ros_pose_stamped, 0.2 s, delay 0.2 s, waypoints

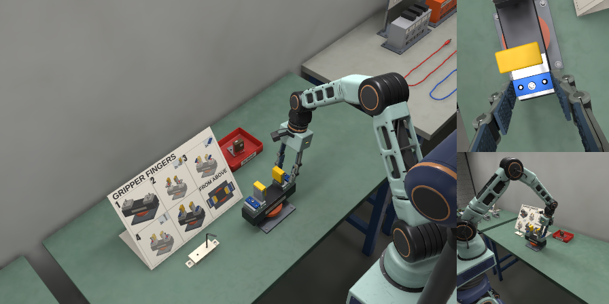R 537 -76 148, -1 27 -96, 100 0 -1, 49. Base. Camera -176 749 1426, 53 -43 -73, -68 -73 -6
pose: {position: {x: 0.5368, y: -0.0763, z: 0.1481}, orientation: {x: -0.699, y: -0.702, z: -0.092, w: 0.099}}
gripper: {position: 0.0494}
base: {forward: 0.0000, left: 0.0000, turn_left: 0.000}

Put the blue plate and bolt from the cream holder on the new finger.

pose: {position: {x: 0.5369, y: -0.0762, z: 0.1484}, orientation: {x: -0.699, y: -0.702, z: -0.092, w: 0.098}}
gripper: {position: 0.0405}
base: {forward: -0.0002, left: -0.0003, turn_left: 0.000}
